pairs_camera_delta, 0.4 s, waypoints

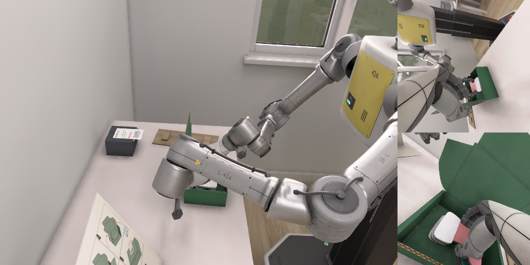R 32 158 1174, -8 84 54, -99 -13 6, 46, tips 13 19 134, 26 80 136, 7 80 135, -11 47 60. L -37 141 954, -37 20 91, -89 19 -41, 22, tips 15 -32 134, 25 -70 135, 6 -69 135, -11 -71 132. Base. Camera 1598, 6 -85 -53

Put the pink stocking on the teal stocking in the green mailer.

R: position x=-1 y=+6 z=+4 rotation rx=-0.2 ry=-0.1 rz=+0.1 grip=+2 thumb thumb_x=+0 thumb_y=-1 thumb_z=+0 index index_x=+0 index_y=+1 index_z=+0 middle middle_x=+0 middle_y=+1 middle_z=+0 ring ring_x=+0 ring_y=+0 ring_z=+0 | L: position x=+0 y=+0 z=+0 rotation rx=+0.1 ry=+0.0 rz=+0.0 grip=-1 thumb thumb_x=+0 thumb_y=+0 thumb_z=+0 index index_x=+0 index_y=+0 index_z=+0 middle middle_x=+0 middle_y=+0 middle_z=+0
